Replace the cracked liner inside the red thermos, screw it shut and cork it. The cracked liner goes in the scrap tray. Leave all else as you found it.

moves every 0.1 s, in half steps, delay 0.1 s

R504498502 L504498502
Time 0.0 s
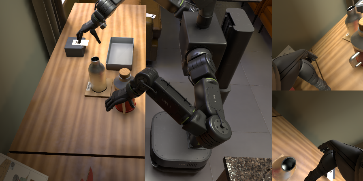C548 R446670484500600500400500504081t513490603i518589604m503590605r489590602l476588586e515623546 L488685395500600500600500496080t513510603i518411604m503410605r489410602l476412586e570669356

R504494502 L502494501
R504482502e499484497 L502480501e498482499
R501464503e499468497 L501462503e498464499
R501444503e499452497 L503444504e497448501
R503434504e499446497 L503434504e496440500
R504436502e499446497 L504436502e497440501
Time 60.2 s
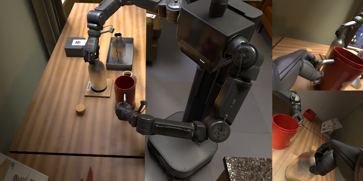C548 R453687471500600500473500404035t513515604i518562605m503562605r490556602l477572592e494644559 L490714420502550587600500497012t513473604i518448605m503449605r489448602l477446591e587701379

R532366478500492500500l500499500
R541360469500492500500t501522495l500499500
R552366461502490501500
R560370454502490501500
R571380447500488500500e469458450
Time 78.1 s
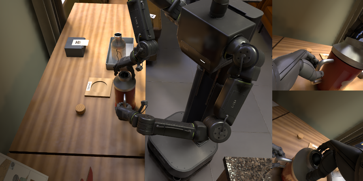C548 R491687441500600501403500524073t513498604i517584605m504583605r489580602l477578591e500590487 L490714420502550587600500497012t513473604i518448605m503449605r489448602l477446591e587701379

R503500504498358499500t500501500i500497500e408608682
R503500504498360499500e419636695
R500500504497360501500e446646686
R497500505497362501500e473640660
R495500506497366501500e495604619
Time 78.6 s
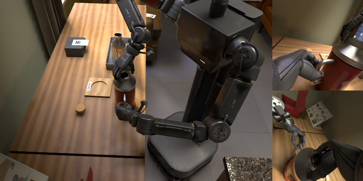C548 R492687441501600501427502432068t513499604i517580606m504579605r490579602l477580590e484609520 L490714420502550587600500498012t513473604i518448605m503449605r489448602l477446591e587701379

R494498503498370499500e502562573
R494496499496374500500e499550536
R496496495495378497500e489560508
R496496495495376497500
R499498497497370496500
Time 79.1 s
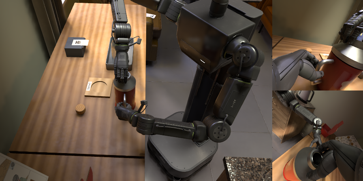C548 R490687442499600502509502400068t513499604i517580606m504579605r490579602l477580590e483624536 L490714420502550587600500497012t513473604i518448605m503449605r489448602l477446591e587701379

R502496496497362496500
R505496496497358496500e471526404
R505496496497356496500e476506391
R505498496499358497500e485474377
R505498496498366499500e501426363
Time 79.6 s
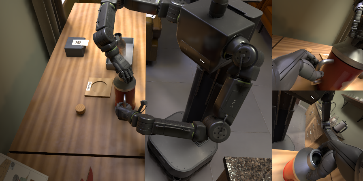C548 R490687442499600501585501448068t513499604i517580606m504579605r490579602l477580590e478632524 L490714420502550587600500498012t513473604i518448605m503449605r489448602l477446591e587701379

R505498496500382500500e524384359
R501496498499410502500e538378375
R497494501501448503500
hold
hold
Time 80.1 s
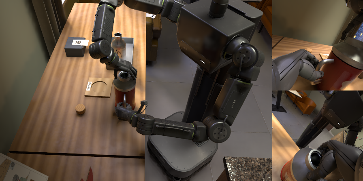C548 R490687441500600500598500521068t513499604i517580606m504579605r490579602l477580590e482615500 L490714420502550587600500497012t513473604i518448605m503449605r489448602l477446591e587701379

hold
hold
hold
hold
Rt500507500i500496500m500495500r500496500l500496502
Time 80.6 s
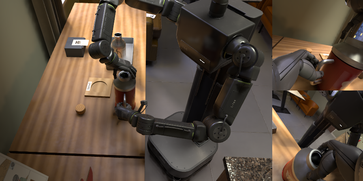C548 R490687441500600500597500524068t513499604i517580606m504579605r490579602l477580590e482613498 L490714420502550587600500497012t513473604i518448605m503449605r489448602l477446591e587701379

hold
Rt500507500i500496500m500495500r500496500
Rt500506500i500496500m500495500r500496500l500496501
Rt500506500i500496500m500495500r500496500l500494501
Rt500505500i500496500m500498500r500496500l500494500
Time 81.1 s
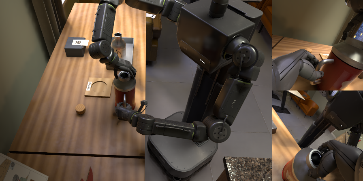C548 R490687441500600500597500524055t513507604i517575605m504574605r490575602l477576591e482613498 L490714420502550587600500497012t513473604i518448605m503449605r489448602l477446591e587701379

Rt500505500i500498500r499495500
R502500501t501523497i500489500m500494499
Rt503538489i500480498m500489498
Rt504543485i500476497m500486498r500499500
R504500502500510500500t505542484i499474496m500485497
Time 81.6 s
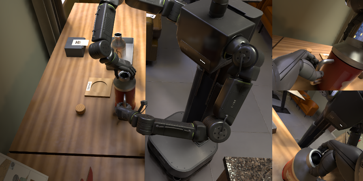C548 R490687441500600500597500524049t512511604i518573605m504573605r489569602l477570591e482613498 L490714420502550587600500497012t513473604i518448605m503449605r489448602l477446591e587701379

R505502503500536500500t505542484m500484497r500498500l500498500e489520535
R504504505500568500500e479542570
R503506504500602500500i499473495e476564607
R501506503500624500500e483574629
R501506503500638500500
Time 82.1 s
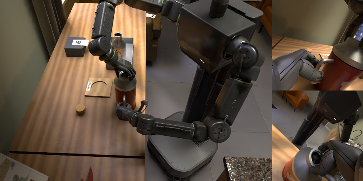C548 R490687442499600500600501495048t513513605i518573605m503572605r489567602l477568591e480618507 L490714420502550587600500497012t513473604i518448605m503449605r489448602l477446591e587701379

R501506503497642501500
R502506501497644501500e523500600
R502506501497638501500e526488581
R503506499498630499500e524474553
R503506499498622499500e519474532
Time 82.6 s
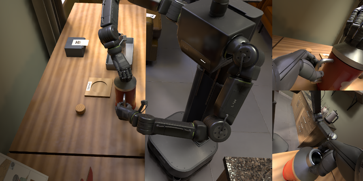C548 R490687442498600501552502415047t514513605i518574605m503572605r489567602l477568591e482622531 L491714420502550587600500497012t513473604i518448605m503449605r489448602l477446591e587701379

R505506498498618499500e511484514
R504508497497620501500
R504506497497626501500
R502506496496634503500
R501506494496640503500t502541484e476490404
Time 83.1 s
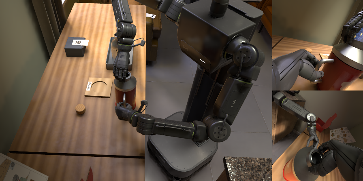C548 R491687443500600502471502404047t514513605i518573605m503572605r489567602l477568591e484619534 L490714420502550587600500497012t513473604i518448605m503449605r489448602l477446591e587701379

R501506494498642504500e484460366
R499506493498642504500e510418334
R498506495500642504500e541390316
R497506496502644505500e572380314
R496504498502644505500t507543483i499475496e595392322
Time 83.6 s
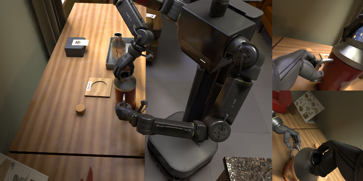C548 R492687442502600500405502469048t510512604i518572605m503572605r489567602l477568591e483609510 L490714420502550587600500497012t513473604i518448605m503449605r489448602l477446591e587701380

R496504500502644505500e597420343
R496504500501644503500e582454372
R496504500501634503500e558484402
R496504498501616503500e540500428
R498504499501582503500
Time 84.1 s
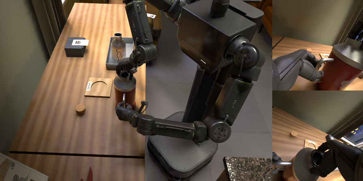C548 R491687441501600500422501563048t510512604i518572605m503572605r489567602l477568591e500593481 L491714419502550587600500497012t513473604i518448605m503448605r489448602l477446591e587701380

R500504500499548502500
Rt509542483m501484497
hold
hold
hold
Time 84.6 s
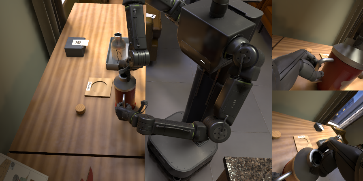C548 R491687441500600499450500587048t512513604i518573605m503572605r489567602l477568591e503594476 L490714420502550587600500497012t513473604i518448605m503448605r489448602l477446591e587701379

R497502501t504531491i499481498m501489498
R497500501t501509499i500494500m500497500
R499498502t500499500i500501500m500501500r500501500l500501500
R499498502502496501500t500499500i500501500m500501500r500502500l500502500
R499498502502474501500t500499500i500502500m500502500r500503500l500503500
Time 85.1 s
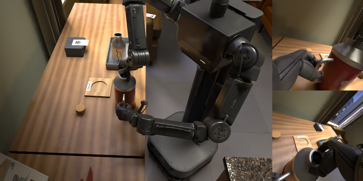C548 R491687441500600500450500587051t512510604i518575605m503574605r489567602l477568591e503594476 L490714420502550587600500497012t513473604i518448605m503448605r489448602l477446591e587701379

R501498503500444500500t500499500i500502500m500502500r500503500l500503500e508482511
R503498504500410500500t501494499i500506500m500506500r500507500l500507500
R503498506500384500500t501486499i500509500m500510500r500511500l501508499e495476549
R503498506500368500500t500489500i500506500m500507500r500509500e477486571
R504500505501362498500t500494500i500501500m500502500l500504498e456504597
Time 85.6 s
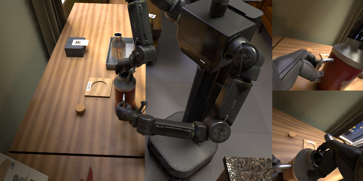C548 R491687441500600500414500551069t513501604i518583605m503582605r489577603l477578591e504590480 L490714420502550587600500497012t513473604i518448605m503448605r489448602l477446591e587701379

R503500504501360498500t500500501i500497500m500498500e434528623
R503500504501358498500i500496500m500496500e413566655
R503500504498358499500t500502500e408602682
R501500503497360501500e417636694
R497500505497360501500t500501500e445646688
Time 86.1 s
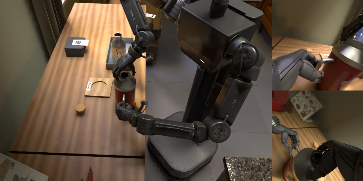C548 R491687441501600501410502456068t513499604i518579605m503580605r489580602l477578591e490597505 L490714420502550587600500497012t513473604i518448605m503448605r489448602l477446591e587701379

R497500505497362501500e472640663
R495500506497364501500e493610622
R495500504498368499500e501572577
R494496499496372498500e498560539
R496496495495376497500e489562508
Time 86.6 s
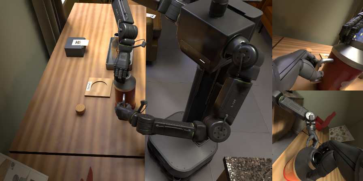C548 R491688443499600503484503401067t513500605i518579605m503580605r489580602l477578591e483621534 L490714420502550587600500497012t513473604i518448605m503448605r489448602l477446591e587701379

R496496495495374497500
R497496496497368496500
R502496496497362496500
R505496496497358496500e471526404
R505498494497356496500e476506386
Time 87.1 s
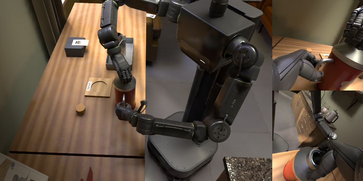C548 R490687442499600502568502426067t513500605i518579605m503579605r489580602l477578591e480631531 L490714420502550587600500497012t513473604i518448605m503448605r489448602l477446591e587701379

R505498496497356496500e485474373
R505498496499366497500e503424364
R505498496500384500500e525382360
R501496498501416503500e537380382
R497496501501452503500
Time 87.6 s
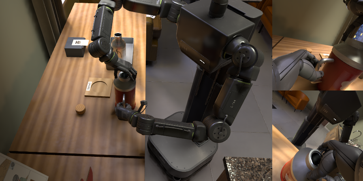C548 R491688441501600500599499510067t513500605i518579605m503579605r489580602l477578591e478624507 L490714420502550587600500497012t513473604i518448605m503448605r489448602l477446591e587701379

hold
hold
hold
R501498503
Rt500503500i500496500m500497500r501498500l500497501
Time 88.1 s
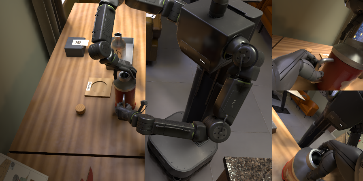C548 R490687441500600500597500524067t513500605i518579605m503579605r489580602l477578591e482614498 L490714420502550587600500497012t513473604i518448605m503448605r489448602l477446591e587701379

Rt500505500i500494500m500495500r501496500l500495501
Ri500494500l500495501
Rt500505500i500494500m500495500r500496500l499497500
Rt500505500i500499500m500495500r500496500l499500499
Rt500505500m500495500r500496500l499501499
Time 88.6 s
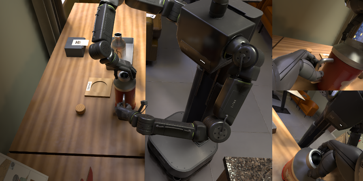C548 R490687441500600500597500524056t513505605i518574605m503574605r490575602l478569593e482614498 L490714420502550587600500497012t513473604i518448605m503448605r489448602l477446591e587701379

Rt500504500m501500500r500496500l499502498
Rt500504500r500495500
Rt500504500l500503498
Rt500501500i500498500l500505499
Rt501518497i500488500m500494499l500499500
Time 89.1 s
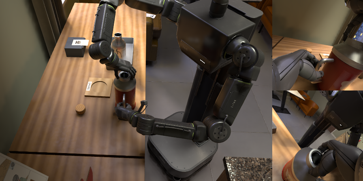C548 R490687441500600500597500524052t513510605i518575605m504574605r490569602l477571592e482614498 L490714420502550587600500497012t513473604i518448605m503448605r489448602l477446591e587701379

Rt503537489i500477498m500488498
R502500501499506502500t505548479i499470495m500484497
R504502502499540502500l500497500e489520539
R503502504499580502500t506547478i499468493m500482496r500497500l500497500e480542582
R504506505500612500500e479560615
R502508505500628500500l500497500e486568630
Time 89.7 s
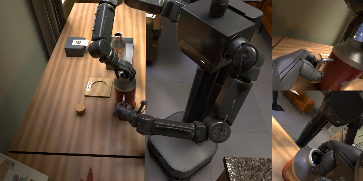C548 R490687441499600500600501507047t513514604i518574605m503573605r490568602l477567592e481616504 L490714420502550587600500497012t513473604i518448605m503448605r489448602l477446591e587701379

R503506504498634499500e500552626
R504506502498636499500
R504506502498634499500l500502500e522502597
R504506500498634499500e524494580
R504506500498630499500e521492558 Lr501501500
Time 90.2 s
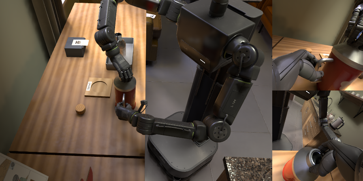C548 R490687442499600501567501426047t513513604i518574605m503572605r490566603l477565592e481623528 L490714420502550587600500497012t513473604i518448605m503448605r489447602l477446591e587701379

R507506499498626499500l500498500e515498541
R508508497498624499500e503518524
R506506497499628502500e493522496
R505506496498632504500l500502500 Lr500502499
R503506495498636504500e477496432
